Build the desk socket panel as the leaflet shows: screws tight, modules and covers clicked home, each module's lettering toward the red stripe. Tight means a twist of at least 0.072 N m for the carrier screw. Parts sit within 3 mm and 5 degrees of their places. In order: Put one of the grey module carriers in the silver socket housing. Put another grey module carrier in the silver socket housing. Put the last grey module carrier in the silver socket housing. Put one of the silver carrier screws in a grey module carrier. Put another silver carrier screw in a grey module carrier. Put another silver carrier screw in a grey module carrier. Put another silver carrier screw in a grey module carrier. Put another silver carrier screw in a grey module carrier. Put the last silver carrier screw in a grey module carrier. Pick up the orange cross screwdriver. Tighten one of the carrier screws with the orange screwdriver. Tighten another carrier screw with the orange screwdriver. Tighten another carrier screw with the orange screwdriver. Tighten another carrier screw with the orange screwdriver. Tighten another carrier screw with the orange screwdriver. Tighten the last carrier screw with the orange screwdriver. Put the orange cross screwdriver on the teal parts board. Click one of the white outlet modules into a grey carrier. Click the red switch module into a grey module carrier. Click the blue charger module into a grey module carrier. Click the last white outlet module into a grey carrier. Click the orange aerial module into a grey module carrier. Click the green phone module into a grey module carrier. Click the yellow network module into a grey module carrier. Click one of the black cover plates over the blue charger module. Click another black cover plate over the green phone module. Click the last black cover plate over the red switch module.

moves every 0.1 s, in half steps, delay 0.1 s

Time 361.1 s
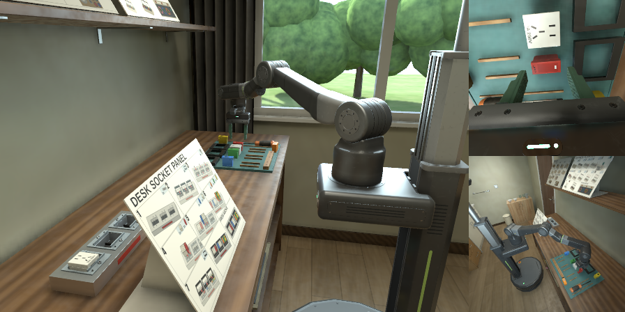C519 R504618668500600500402500520062e537531586

hold
hold
hold
R503512498
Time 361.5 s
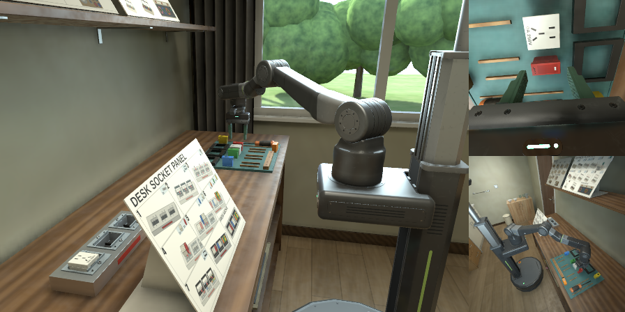C519 R504618668500600500402500520062e537530586

R503524498
R502528496
R502520496
R502510496
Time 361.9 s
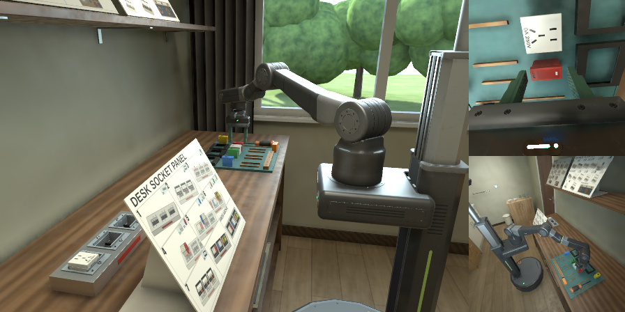C519 R504623668500600500402500520062e537533586

R502502499
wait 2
R502498496500500500460
R502498496500500500460
R502496499500500500460
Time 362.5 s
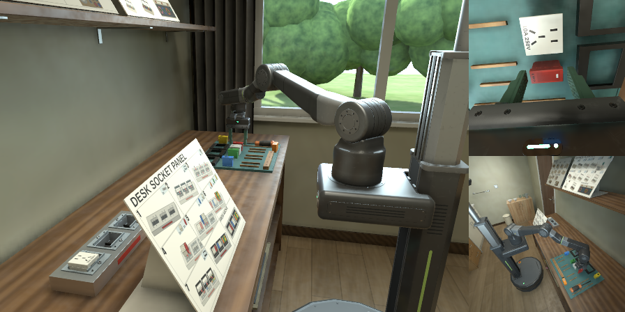C519 R504624668500600500402500520062e537534586

R502496499
R502498499500500500460
R502498496500500500490
R502490496500500500490
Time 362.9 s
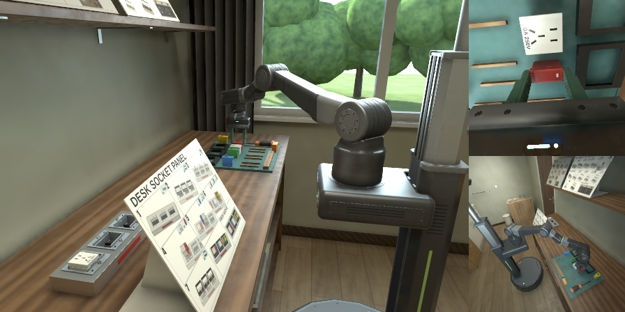C519 R504624668500600500402500520049e537534586

R500448497500500500490
R497408490
R485408451
R469436410
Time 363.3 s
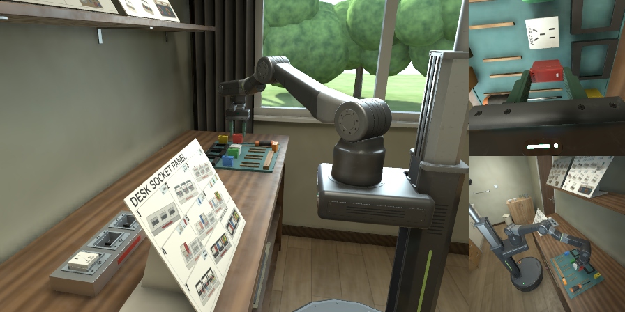C519 R504612666500600500402500520049e537527585

R458466386
R457488377500500500500
R454498374
R454498374
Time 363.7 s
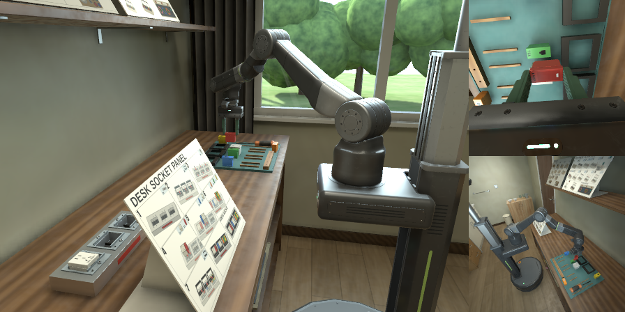C519 R494606641500600500402500520049e534504571

R456498373
R457498374
R455496376
R454496374
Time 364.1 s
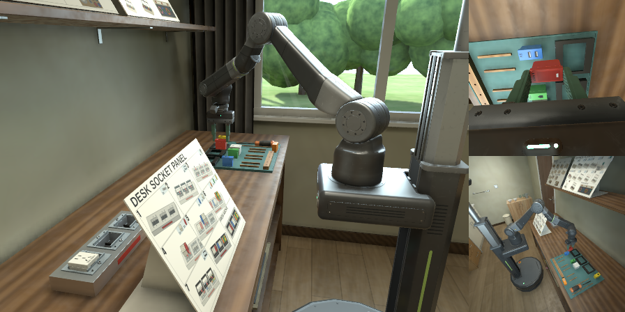C519 R484606614500600500402500520049e528492556

R454498374
R455498376
R455498376
R456498373
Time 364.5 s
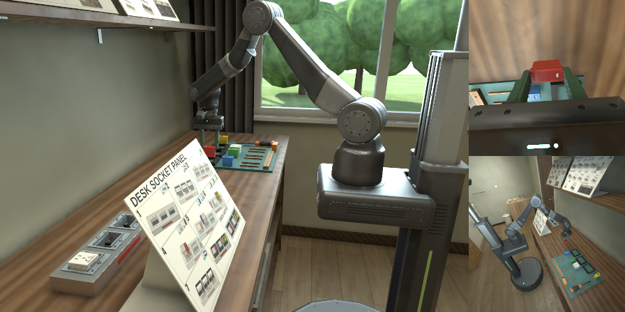C519 R474606586500600500402500520049e523485540

R454498374
R455498376
R455498376
R455498376
